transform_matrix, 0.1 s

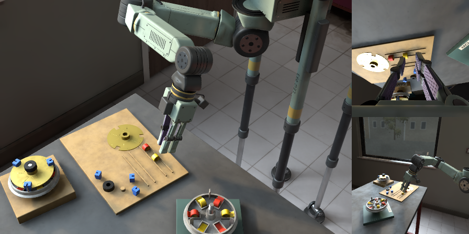R 605 253 897, 35 10 -93, -10 99 6, 24. Base. Camera 889 1048 1780, -27 -68 -68, -93 37 0
matrix: -0.933 -0.100 0.347 0.605 -0.071 0.993 0.096 0.253 -0.354 0.065 -0.933 0.897; gripper: 0.024
base: 0.000 0.000 0.000

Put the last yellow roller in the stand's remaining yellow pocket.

matrix: -0.884 -0.203 0.422 0.609 -0.173 0.979 0.109 0.240 -0.435 0.024 -0.900 0.886
